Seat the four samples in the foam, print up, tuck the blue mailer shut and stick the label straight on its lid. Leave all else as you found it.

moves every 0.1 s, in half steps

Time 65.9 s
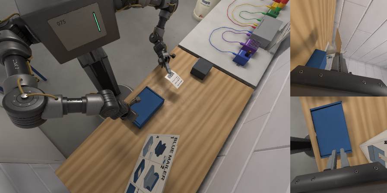C564 R481696319525594523574497433012e410601291 L535698386525507404507400494000e535651494

L390502411499504499500e449594463
L392504413e444594454
L392504413500502500500e434598447
L390504414
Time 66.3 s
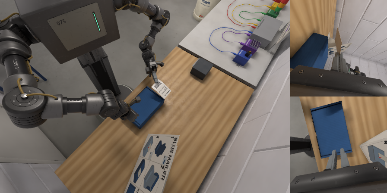C564 R481696319525594523574497433012e410601291 L512699369524507403506400494000e523671486

L390504414500502500500
L393504417
L400504421
L421504437
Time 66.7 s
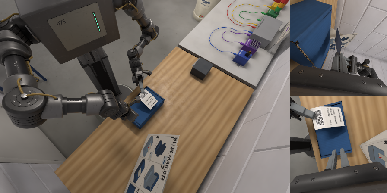C564 R481696319525594523574497433012e410601291 L491700351524507403506400494000e505688472

L442502456
L470502479e482514476
hold
hold
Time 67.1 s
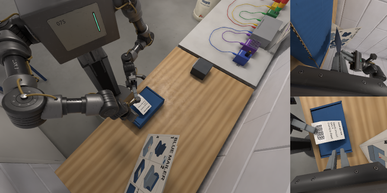C564 R481696319525594523574497433012e410601291 L483700345524507403506400494000e498692466

hold
L497500500500502500500
hold
hold
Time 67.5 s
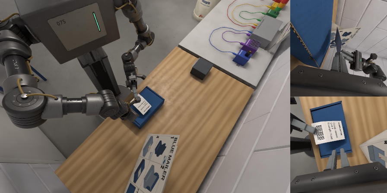C564 R481696319525594523574497433012e410601291 L483700345523507403506400494000e499692466

hold
L501500501
L503500503
hold
hold
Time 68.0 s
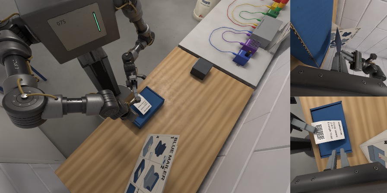C564 R481696319525594523574497433012e410601291 L483700346523507403506400494000e499692466

hold
R520504514 L499508501
R539510531 L497520500501500501500
R558522544 L499530501506500506500
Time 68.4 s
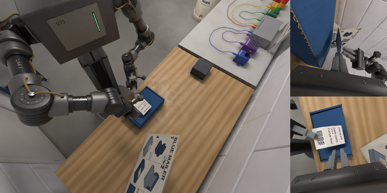C564 R486698323525594524574497433012e413603293 L483703346523508403507400494000e499692466

R568532546e567526549 L501532501510500513500
R560544541 L501534501513500516500
R546550533 L500532500513500513500
R527552519 L499524499510502510500
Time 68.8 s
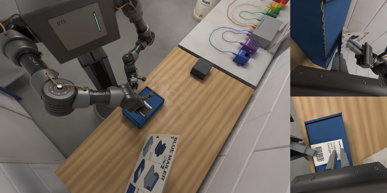C564 R498707331524594524575498433012e426610303 L483710346521518404516402486000e499692466

R511550509 L499516499508502509500
R503542503 L500510500
R501532501 L499502499501500501514
R500520500 L500498500500500500509
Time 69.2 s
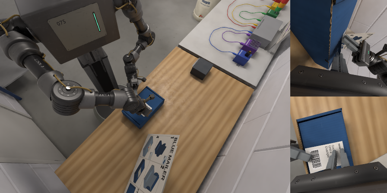C564 R499714332525594524574497433012e428617306 L483711346520521404519403483000e500692466

R499512501
L497496503
R500512500 L496494504
L491494508
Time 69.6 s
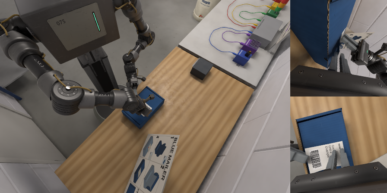C564 R499715332525594523574497433012e428617306 L482710346520521404519403483008e500692466

L487494513
L487490527
L500482542500500500532
L536476563
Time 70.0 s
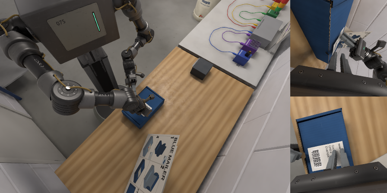C564 R499715332525594523574497433012e428617307 L481707353520521404519403483020e498691471

R499508501500500500516 L577470573
R494498506501500501500 L608466570e608420562
R484488515503500503500 L620464562e617406550
R459486538504500504500 L621462555e614394542
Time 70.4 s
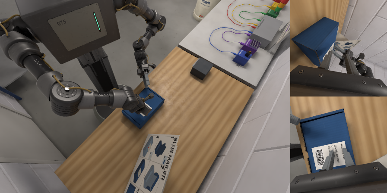C564 R497713334524594524574498433028e427617305 L503701368520521404519403483040e518675484

R436494555 L611462550e599390535
R446510545503500503500 L589470542e575406525
R472522522 L563478530e551432515
R493520507 L534490514
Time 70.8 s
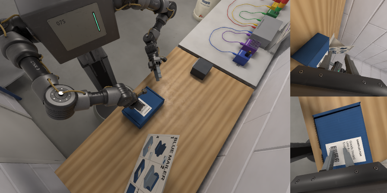C564 R488715341523594525574500433029e423618302 L520695376520521404519403483040e535656490

R499514501499498499500 L516496504
R499514501496498496500
R499514501493500493500
R499512501496500496500
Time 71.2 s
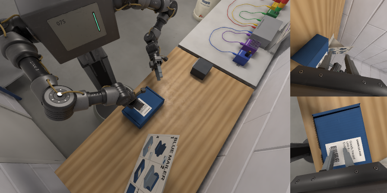C564 R488715341527594522574494433028e422618301 L520695376520521404519403483040e536654490

L501502499
hold
hold
hold
R496484499e500480497
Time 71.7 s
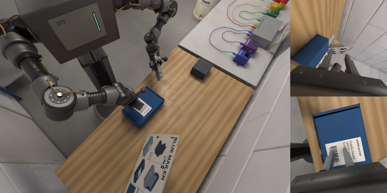C564 R488715341527594522574494434028e422618301 L520695376520521404519403483040e536654490

R489452491500500500532
R466422469
R434416447
R411418430e406428438
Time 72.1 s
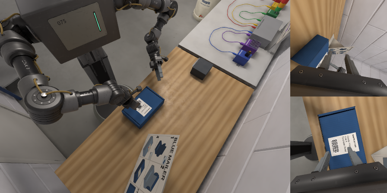C564 R481702336527594522574494433060e414607294 L521695376520521404519403483040e536654490

R409428427500500500500e403430447
R424444437
R447460457
R473480479
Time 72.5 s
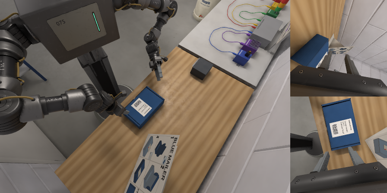C564 R465690323528594521574493433060e397596285 L520695376520521404519403483040e536654490

R490492493
hold
hold
hold
